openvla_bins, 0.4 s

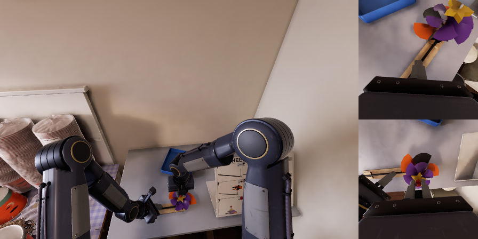R 7 355 644, 0 82 57, 99 -7 10, 16. L -101 448 692, 45 45 77, 64 44 -63, 0. Base. Camera 793, 0 -82 -57

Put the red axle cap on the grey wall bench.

128 116 124 128 128 128 0 128 126 126 128 128 128 0 128 128 128
